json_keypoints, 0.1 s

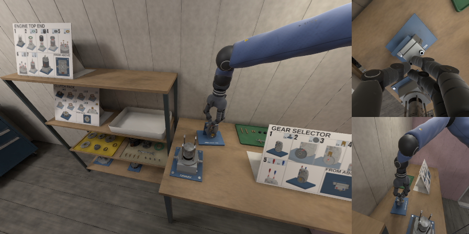R 715 -41 999, 0 1 -100, -58 -82 -1, 0, tips 0 -11 176, 15 11 178, -15 5 176. Base. Camera 140 20 1452, 76 21 -62, 27 -96 0
{"arm": {"points": [714.8, -41.9, 1118.7, 720.6, -32.6, 998.8, 709.1, -49.0, 998.6], "thumb": [0.0, -10.7, 176.0], "index": [15.2, 10.8, 178.2], "middle": [-15.2, 4.6, 176.1]}, "base": [0.0, 0.0, 0.000]}

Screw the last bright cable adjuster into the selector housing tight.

{"arm": {"points": [717.9, -40.2, 1118.1, 726.4, -34.7, 998.1, 708.9, -44.4, 998.1], "thumb": [0.0, -4.0, 173.1], "index": [15.2, 4.1, 175.1], "middle": [-15.2, 3.2, 175.2]}, "base": [0.2, 0.0, 0.000]}
